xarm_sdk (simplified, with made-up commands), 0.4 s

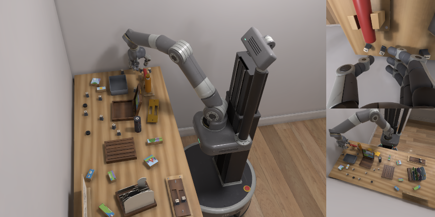R 407 -525 67, -21 -27 -94, 97 -14 -18, 34, tips 0 -30 176, 30 27 178, 0 27 178, -30 27 178. Base. Camera 613 1255 1433, -14 -69 -71, -98 19 1
arm.set_servo_cartesian([406.7, -524.6, 67.1, -169.3, 16.8, 84.7])
arm.set_gripper_position(190)
arm.move_thumb(0.0, -29.8, 175.7)
arm.move_index(30.3, 27.1, 177.9)
arm.move_middle(0.0, 27.4, 177.9)
arm.move_ring(-30.3, 27.2, 177.7)
base.move(0.0, 0.0, 0.0)

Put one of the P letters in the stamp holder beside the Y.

arm.set_servo_cartesian([405.8, -523.4, 44.6, -169.3, 16.8, 85.2])
arm.set_gripper_position(133)
arm.move_thumb(0.0, -19.6, 172.6)
arm.move_index(30.3, 21.9, 176.9)
arm.move_middle(0.0, 22.3, 176.9)
arm.move_ring(-30.3, 22.0, 176.7)
